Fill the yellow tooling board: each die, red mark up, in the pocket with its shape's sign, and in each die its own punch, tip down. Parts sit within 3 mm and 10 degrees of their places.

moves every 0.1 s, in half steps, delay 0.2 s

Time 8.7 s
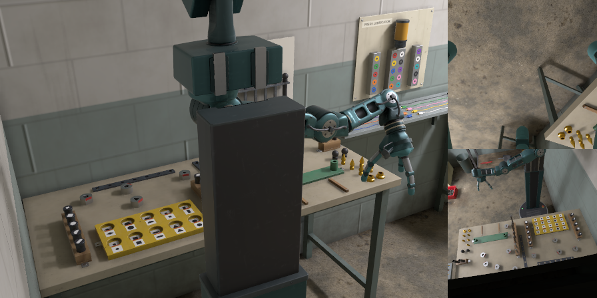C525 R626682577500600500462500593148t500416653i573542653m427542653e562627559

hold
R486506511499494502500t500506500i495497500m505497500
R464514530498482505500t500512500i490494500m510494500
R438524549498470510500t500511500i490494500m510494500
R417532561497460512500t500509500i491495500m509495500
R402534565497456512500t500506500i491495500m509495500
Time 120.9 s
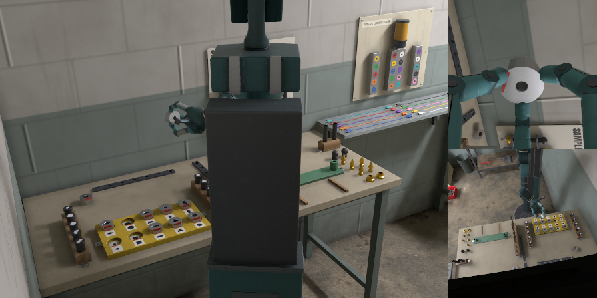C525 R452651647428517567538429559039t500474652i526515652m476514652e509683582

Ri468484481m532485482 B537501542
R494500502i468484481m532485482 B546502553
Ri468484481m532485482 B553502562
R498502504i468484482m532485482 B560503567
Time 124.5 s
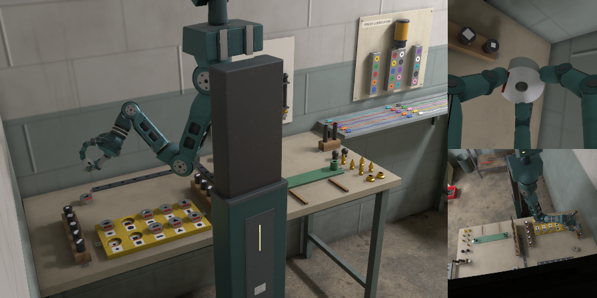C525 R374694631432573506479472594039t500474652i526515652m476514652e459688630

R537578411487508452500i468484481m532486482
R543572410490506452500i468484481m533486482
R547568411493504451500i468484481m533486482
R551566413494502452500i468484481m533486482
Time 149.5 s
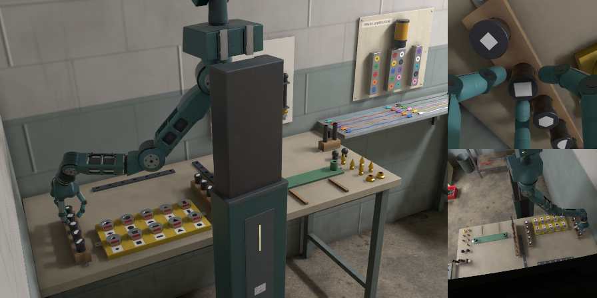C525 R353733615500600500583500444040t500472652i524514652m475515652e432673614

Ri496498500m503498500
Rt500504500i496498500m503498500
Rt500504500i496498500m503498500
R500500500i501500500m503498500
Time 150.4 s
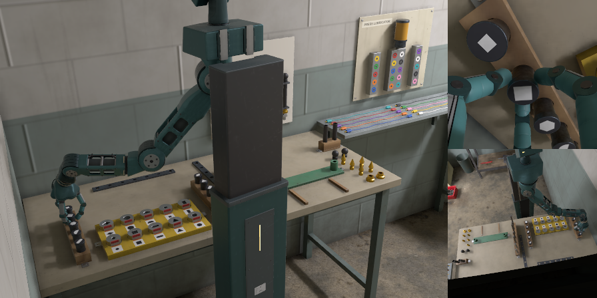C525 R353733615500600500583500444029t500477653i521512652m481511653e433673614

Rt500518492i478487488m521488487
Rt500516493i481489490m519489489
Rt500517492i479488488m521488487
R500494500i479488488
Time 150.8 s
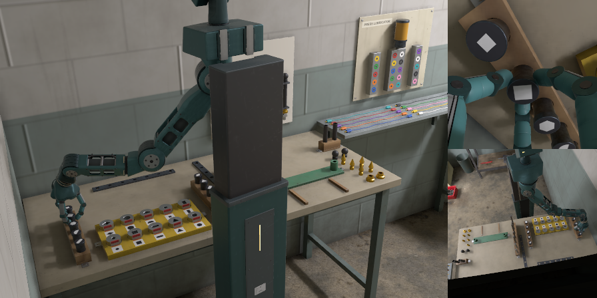C525 R353734615500600500583500444024t500479652i519511652m484509652e433673614

R500488500
R500476500
R502466501
R504460501t500518491i477487486m522487486
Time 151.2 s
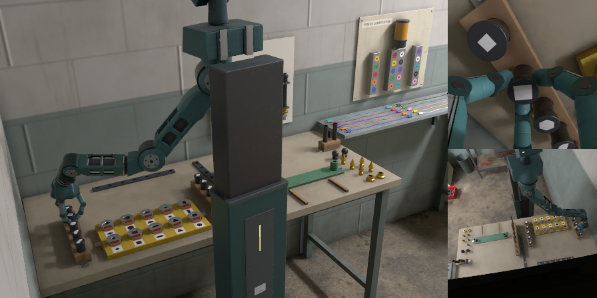C525 R352731615500600500583500444024t500480652i519511652m484509652e433673614

R511460498501498498500t500521490i474485484m525486484
R533466494501494498500t500523488i472484482m527484481
R561472489503488500500t500524487i470483480m529484479
R588482479503484500500
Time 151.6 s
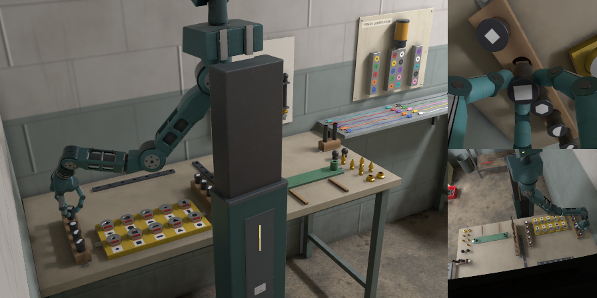C525 R354724615500600500583500445023t500480652i519511652m484509652e435675614

R604488466502480501500
R612494461500478500500
R612496461498476499500
R610498465498476499500
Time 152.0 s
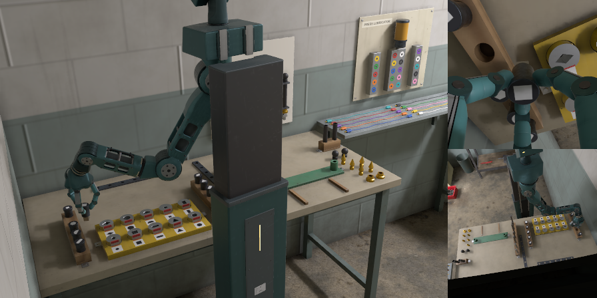C525 R374721609499600502590502456023t500480651i519511651m484509651e454686614

R611502467498476499500
R607504469498476499500
R596506474498478499500
R574514481497484498500
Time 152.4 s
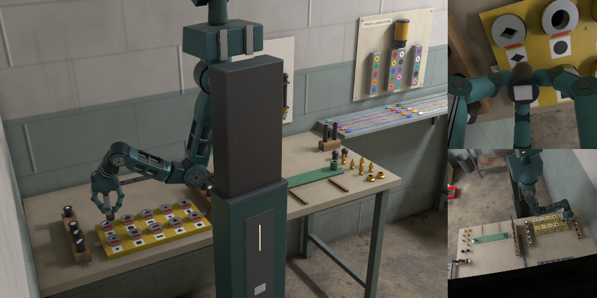C525 R401721601499600501597502475023t500480651i519511651m484509651e475692617

R551518487498488496500
R525512493
hold
hold
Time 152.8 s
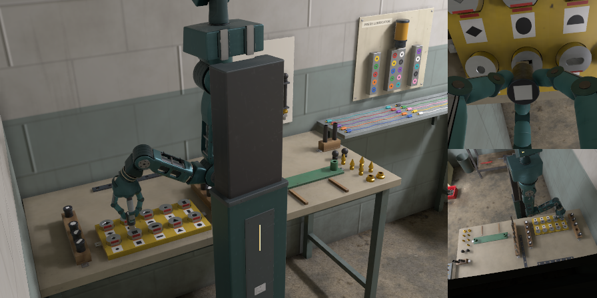C525 R413724598500600500599500484023t500480651i519511651m484509651e485693621

hold
R500500500
R500504497
R500508497502498501500
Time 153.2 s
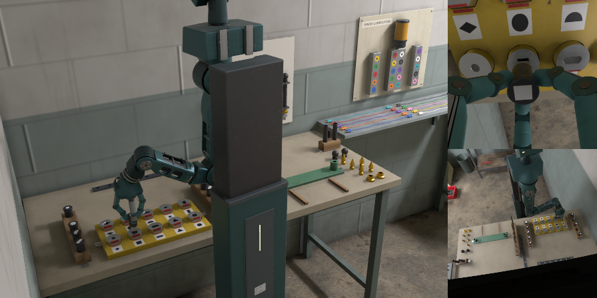C525 R413724598500600500599500484023t500480651i519511651m484509651e485693621

R500510500i470484480m528484480
R500512500
R500514500
R500518500
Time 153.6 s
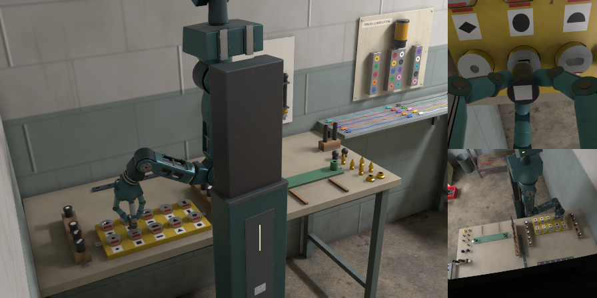C525 R413727598500600501599500485023t500480651i519511651m484509651e486693621

R500520500
R500512500
hold
Ri470484480m528485480
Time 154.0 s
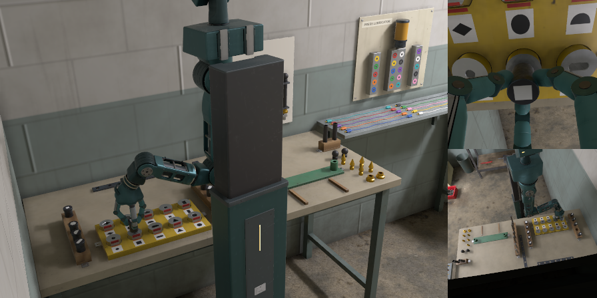C525 R413730598500600501599500485023t500480651i519511651m484509652e487693622

Ri470484480m528485480
R500500500t500518491i476488486m522488486
R498502499t500506497i491496496m508496496
R498504499t500499500i501500500m499500500
R498502499t500499500
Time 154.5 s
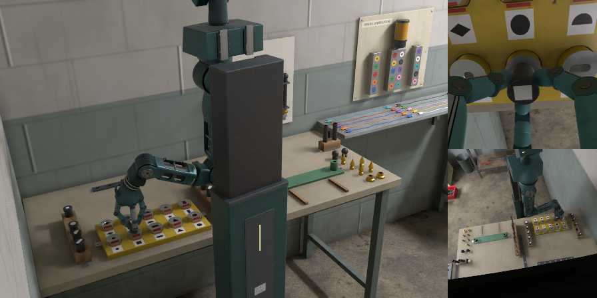C525 R413731598500600501599500485024t500479652i519511652m484509652e487693622

R500502500t500498500i501501500m499501500
Rt500498500i501501500m499501500
Rt500494500i504502500m494504500
Rt500489500i511506500m487507500
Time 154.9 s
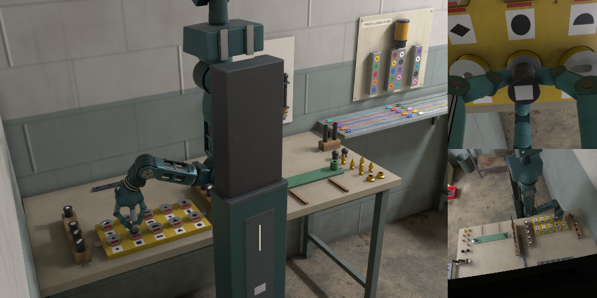C525 R413731598500600500599500485029t500477652i522513652m482510652e487693622

R500498500t500490500
R500484500i506503500
R500468500t500497500
R500462500
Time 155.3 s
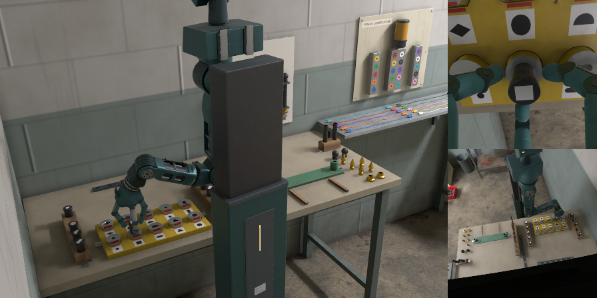C525 R413729598500600500599501485053t500466652i531518652m470517652e487693622

R494462498
R476462488
R457466477500498500500
R430482464500496500500
